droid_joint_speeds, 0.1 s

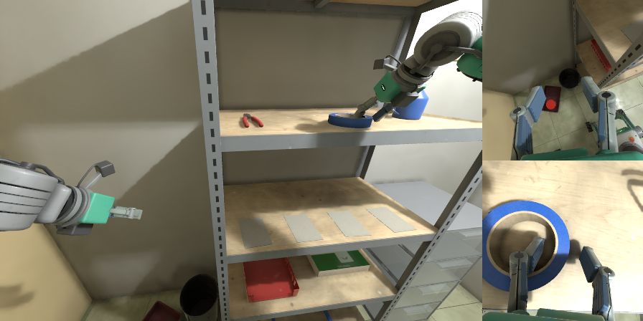R joints 128 58 79 91 86 79 37, 611 -438 1393, 64 -5 -76, -7 -100 0, 52. L joints 154 36 25 135 -122 -34 -84, 487 245 1191, 66 -14 -73, -20 -98 0, 53. Torso joints 445. Base. Head -6 24. Camera 135 -11 1483, 91 -9 -41, -10 -100 0

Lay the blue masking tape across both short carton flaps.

[-0.01, 0.00, 0.01, -0.01, 0.03, -0.02, 0.02, 0.90, 0.00, 0.00, 0.00, 0.00, 0.00, 0.00, 0.00, 0.55, 0.000, 0.000, 0.000, 0.00, 0.00, 0.00]
